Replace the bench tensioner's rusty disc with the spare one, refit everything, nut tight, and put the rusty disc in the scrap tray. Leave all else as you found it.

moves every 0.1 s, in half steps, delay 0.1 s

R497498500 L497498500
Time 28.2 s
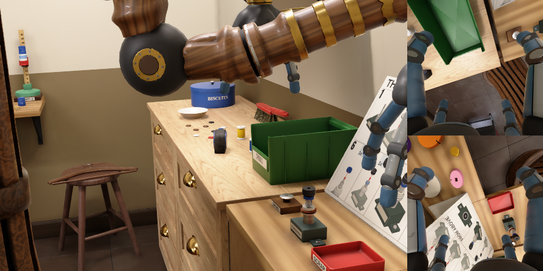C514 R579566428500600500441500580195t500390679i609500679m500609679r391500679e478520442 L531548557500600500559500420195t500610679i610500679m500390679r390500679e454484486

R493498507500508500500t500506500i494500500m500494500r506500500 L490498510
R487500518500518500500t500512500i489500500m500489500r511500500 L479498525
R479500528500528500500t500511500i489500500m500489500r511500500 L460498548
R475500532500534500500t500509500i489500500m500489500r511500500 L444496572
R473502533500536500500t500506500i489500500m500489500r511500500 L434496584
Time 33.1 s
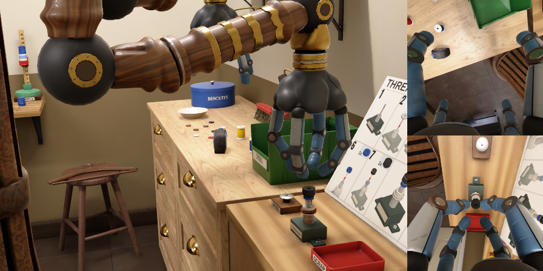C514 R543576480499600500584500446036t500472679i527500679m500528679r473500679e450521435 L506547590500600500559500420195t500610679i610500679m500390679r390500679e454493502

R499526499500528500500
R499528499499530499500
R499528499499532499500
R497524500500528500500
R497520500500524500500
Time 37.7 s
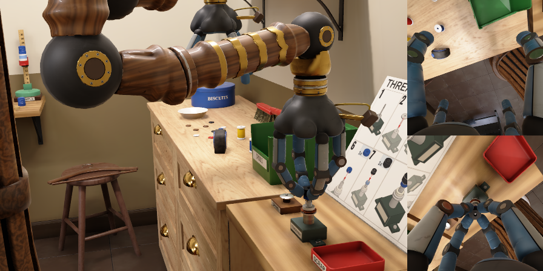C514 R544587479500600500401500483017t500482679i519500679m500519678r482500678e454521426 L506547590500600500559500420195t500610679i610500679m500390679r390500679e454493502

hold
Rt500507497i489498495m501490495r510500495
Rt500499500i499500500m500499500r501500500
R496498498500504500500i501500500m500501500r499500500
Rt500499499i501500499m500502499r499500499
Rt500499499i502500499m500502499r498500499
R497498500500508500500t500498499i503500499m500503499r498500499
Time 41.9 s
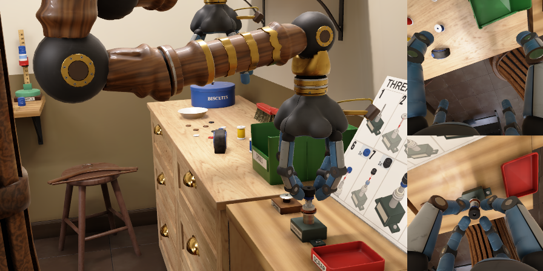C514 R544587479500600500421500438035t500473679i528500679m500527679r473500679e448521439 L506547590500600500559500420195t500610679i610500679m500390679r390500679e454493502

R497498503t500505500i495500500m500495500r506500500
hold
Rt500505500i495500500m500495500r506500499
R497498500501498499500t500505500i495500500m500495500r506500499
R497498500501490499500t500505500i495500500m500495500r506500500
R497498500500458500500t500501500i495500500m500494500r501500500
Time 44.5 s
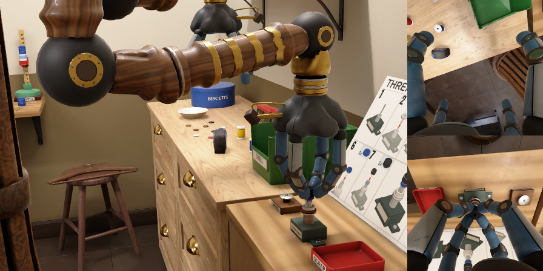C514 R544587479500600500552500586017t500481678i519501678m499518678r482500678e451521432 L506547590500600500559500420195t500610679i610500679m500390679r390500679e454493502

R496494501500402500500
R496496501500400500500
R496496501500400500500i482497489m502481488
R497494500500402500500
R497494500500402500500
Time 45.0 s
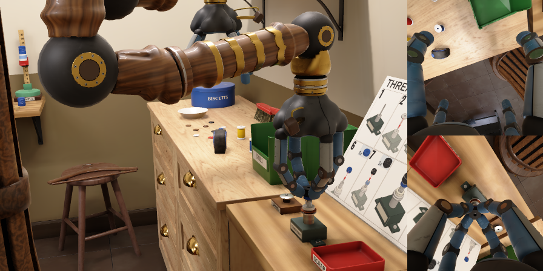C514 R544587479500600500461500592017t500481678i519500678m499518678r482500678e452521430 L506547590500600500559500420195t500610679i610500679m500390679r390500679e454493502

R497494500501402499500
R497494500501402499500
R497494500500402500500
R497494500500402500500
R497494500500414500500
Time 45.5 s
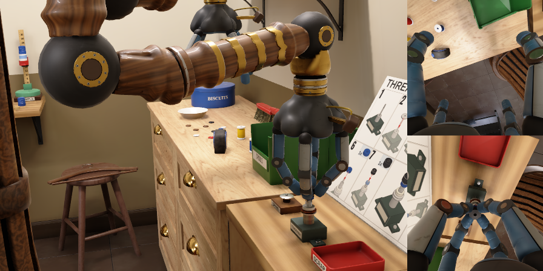C514 R544587479500600500403500523017t500481678i519500678m500518678r482500678e453521427 L506547590500600500559500420195t500610679i610500679m500390679r390500679e454493502

R497494500500452500500m501481489r519499489
hold
Ri482498490m501482490r518499490
R497496500499500499500t500509495i487498493m501487493r513500493
hold
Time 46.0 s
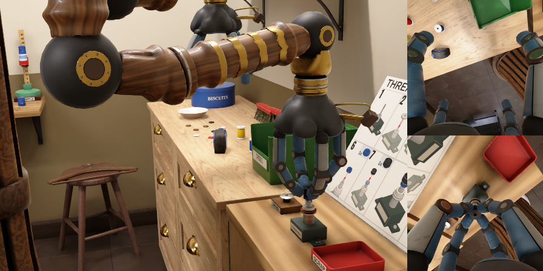C514 R544587479500600500401500484017t500481678i519500678m500518678r482500678e454521427 L506547590500600500559500420195t500610679i610500679m500390679r390500679e454493502

Rr513499493
hold
hold
R497494500
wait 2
Rt500506497i492498496m501491496r509500496
R497494500500502500500t500501499i498500499m500498499r502500499
Rt500499500i501500500m500501500r499500500
Rt500499500i501500500m500501500r499500500
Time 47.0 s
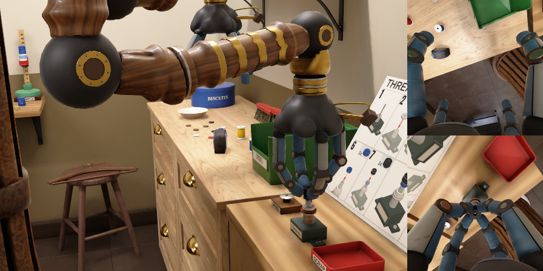C514 R544587479500600500401500484019t500480679i520500679m500519679r481499679e454521426 L506547590500600500559500420195t500610679i610500679m500390679r390500679e454493502

Rt500498499i502500499m500502499r498500499
R497496500500508500500i502500499m500502499r498500499
R497498500500544500500t500494500i506500500m500506500r493500500
R499498501500580500500
R499498501500594500500m500505501
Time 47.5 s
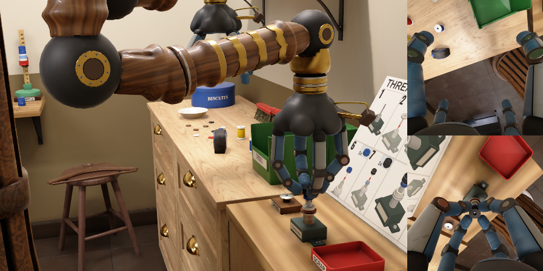C514 R544586479500600500400500498026t500477678i523500678m500522678r477499678e454521427 L506547590500600500559500420195t500610679i610500679m500390679r390500679e454493502

R497498500500598500500t500499500
R497498500500598500500
R497498500500598500500
R499498501500598500500
R499498501500598500500
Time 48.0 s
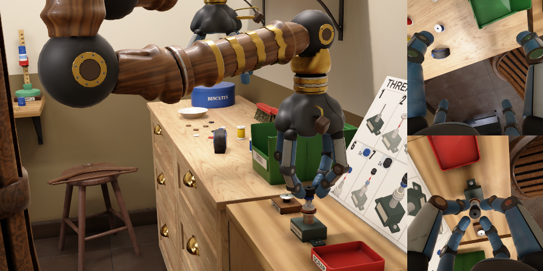C514 R544586479500600500446500584034t500473679i527500679m500527679r473499679e452521430 L506547590500600500559500420195t500610679i610500679m500390679r390500679e454493502

R497498500500598500500r500501500
R497498500500598500500
R497498500500598500500
R497498500500598500500
R497498500500598500500
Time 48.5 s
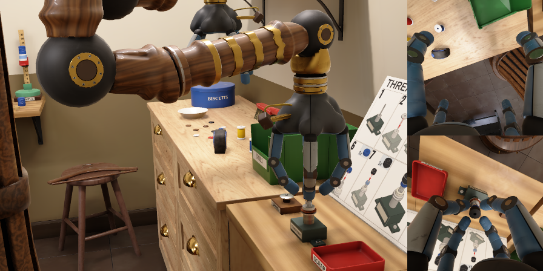C514 R544586479500600500527500596034t500473679i527500679m500527679r473500679e451521431 L506547590500600500559500420195t500610679i610500679m500390679r390500679e454493502

R497498500500598500500
R497498500500598500500
R497500500500598500500
R499500501500598500500
R497498500500598500500
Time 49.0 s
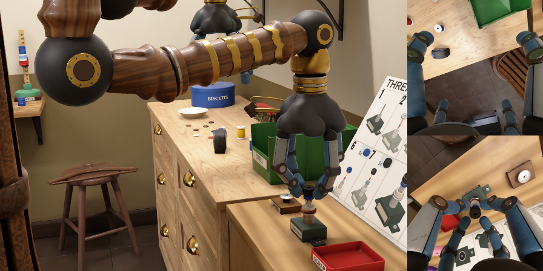C514 R544586479500600500594500535034t500473679i527500679m500527679r473500679e450521433 L506547590500600500559500420195t500610679i610500679m500390679r390500679e454493502

R497498500500598500500
R496498501500598500500
R497498500500598500500
R497498500500598500500
R497498500501598499500
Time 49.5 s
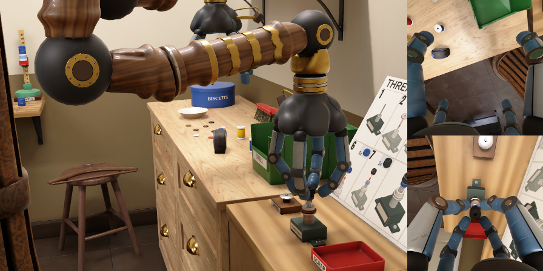C514 R544586479500600500584500446034t500473679i527500679m500527679r473500679e449521435 L506547590500600500559500420195t500610679i610500679m500390679r390500679e454493502

R497498500501598499500
R497498500500598500500
R499498501500598500500
R499498501500598500500
R497498500500598500500
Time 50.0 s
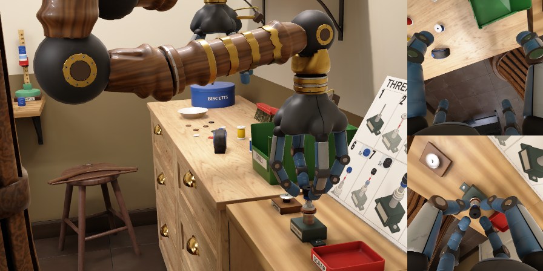C514 R544586479500600500506500400034t500473679i527500679m500527679r473500679e448521437 L506547590500600500559500420195t500610679i610500679m500390679r390500679e454493502

R497498500500598500500
R497498500500598500500
R497498500500586500500
R497498500499548499500
hold
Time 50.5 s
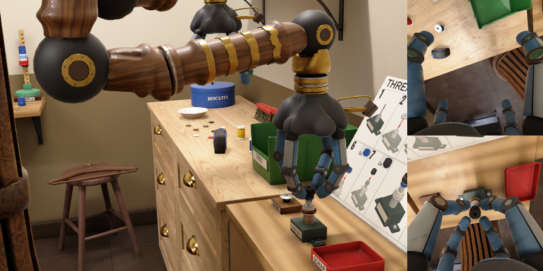C514 R544586479500600500422500437034t500473679i527500679m500527679r473500679e448521439 L506547590500600500559500420195t500610679i610500679m500390679r390500679e454493502

R496498501500500500500
hold
Rt500504500i496500500m500495500r505500500
Rt500505500i495500500m500494500r506500500
R497500500t500505500
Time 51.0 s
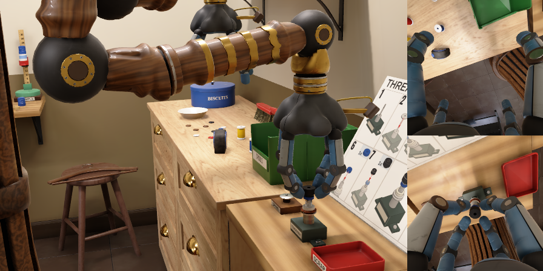C514 R544586479500600500421500438031t500475679i526500679m500525679r474500679e447521439 L506547590500600500559500420195t500610679i610500679m500390679r390500679e454493502

R497500500500498500500t500505500i495500500m500494499r506500499
Rt500505500i495500500m500494499r506500499
Rt500499500i495500500m500494500r506500500
R497500500500486500500t500502498i497500498m500497498r503500498
R497500500500450500500t500508496i490500494m500489494r511500494
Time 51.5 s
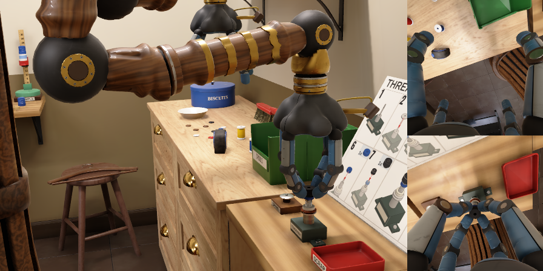C514 R544586479500600500423500436022t500478679i521500680m500520680r480500680e448521439 L506547590500600500559500420195t500610679i610500679m500390679r390500679e454493502

R499500501501416499500t500514493i483500490m501483489r518500489
R499498501501402499500t500515492i480499488m501480488r520500488
R497498500499402499500i481498489
R499498501499402499500t500513493
R499496501500402500500m502481489r519501489
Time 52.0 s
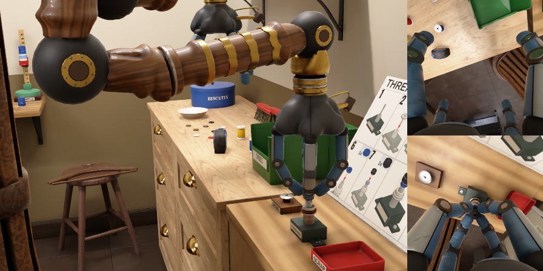C514 R544587479500600500492500400018t500481678i519501678m499518678r482500678e448521438 L506547590500600500559500420195t500610679i610500679m500390679r390500679e454493502

R496496501500402500500i482497490
R496498501500402500500
R496498501500402500500
R496496501500402500500
R496496501500402500500
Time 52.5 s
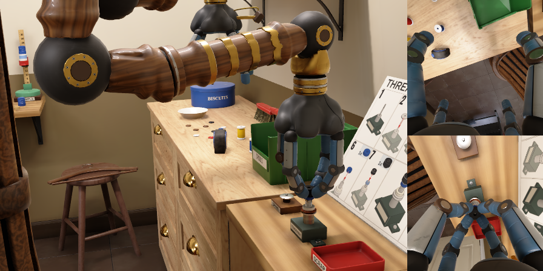C514 R544587479500600500576500435018t500481678i519501678m499518678r482500678e449521436 L506547590500600500559500420195t500610679i610500679m500390679r390500679e454493502

R496498501500400500500
R496496501500400500500
R496496501500402500500i482496489m503481488
R496498501500402500500
R496496501500402500500
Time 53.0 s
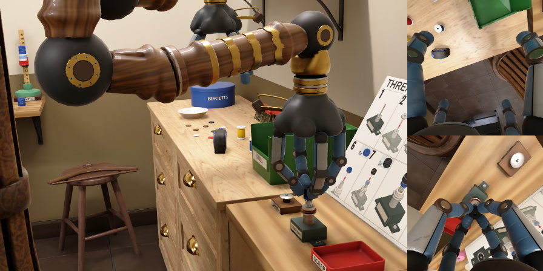C514 R544587479500600500597500522018t500481678i519501678m499518678r482500678e450521434 L506547590500600500559500420195t500610679i610500679m500390679r390500679e454493502

R496496501500402500500
R496496501500402500500
R496496501499402499500
R494496500499402499500
R496496498500402500500
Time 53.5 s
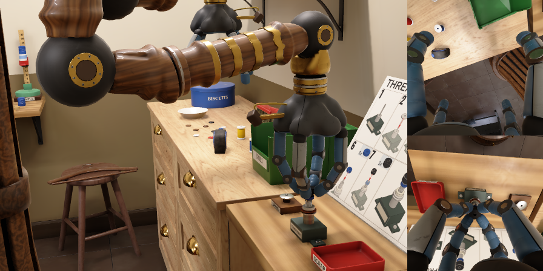C514 R544587479500600500540500592018t500481678i519501678m499518678r482500678e451521432 L506547590500600500559500420195t500610679i610500679m500390679r390500679e454493502

R497496500500402500500i482495490m503481489r519502488
R497496500500402500500
R497496500500402500500
R496496498500402500500
R496496498500402500500
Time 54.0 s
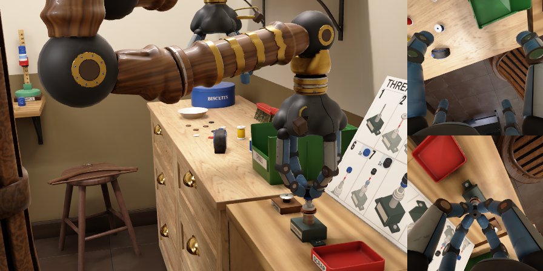C514 R544587479500600500450500586018t500481678i519500678m500518678r482501678e452521430 L506547590500600500559500420195t500610679i610500679m500390679r390500679e454493502

R497496500500402500500
R497496500500402500500
R497496500501402499500
R497496500501402499500
R497496500499420499500r518500489
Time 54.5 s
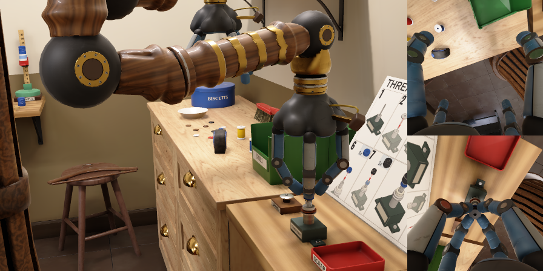C514 R544587479500600500400500501018t500481678i519499678m500518678r482501678e454521427 L506547590500600500559500420195t500610679i610500679m500390679r390500679e454493502

R497496500499460499500
R497496500500490500500
hold
hold
Rt500507496i489498494m501489494r510500494
Rt500501500i499500500m500499500r501500500
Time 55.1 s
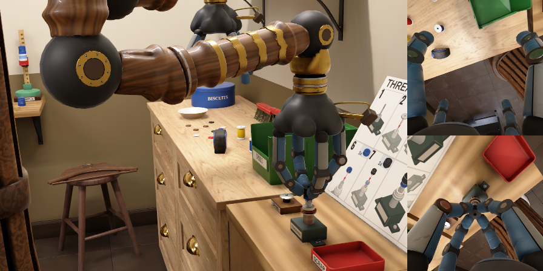C514 R544587479500600500401500483018t500481678i519500678m500518678r482500678e454521426 L506547590500600500559500420195t500610679i610500679m500390679r390500679e454493502

R497496500501502499500t500499500i501500500m500501500r499500500
Rt500499500i501500500m500501500r499500500
R497498500500502500500t500498499i502500499m500502499r499500499
R497498500500508500500t500498499i502500499m500502499r498500499
R497498500500542500500t500494500i505500500m500506500r494500500
R497498500500578500500t500495501
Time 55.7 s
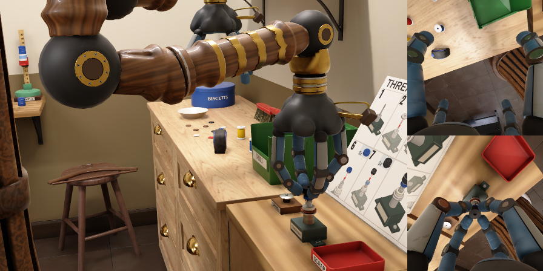C514 R544586479500600500401500487024t500478678i522500678m500521678r479500678e454521426 L506547590500600500559500420195t500610679i610500679m500390679r390500679e454493502

R497498500500596500500i504500501r495500501
R499498501500598500500
R499498501500598500500m500501500
R497498500500598500500
R497498500500598500500
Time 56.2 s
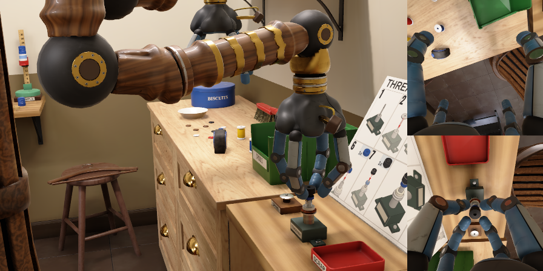C514 R544586479500600500425500566034t500473679i527500679m500526679r473500679e452521429 L506547590500600500559500420195t500610679i610500679m500390679r390500679e454493502

R499498501500598500500
R499498501500598500500
R497498500500598500500
R497498500500598500500
R497498500500598500500
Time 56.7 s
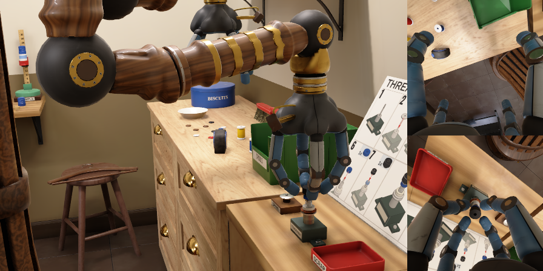C514 R544586479500600500508500600034t500473679i527500679m500527679r473500679e451521431 L506547590500600500559500420195t500610679i610500679m500390679r390500679e454493502

R496500501500598500500
R497500500500598500500
R497498500500598500500
R497498500501598499500
R497498500501598499500
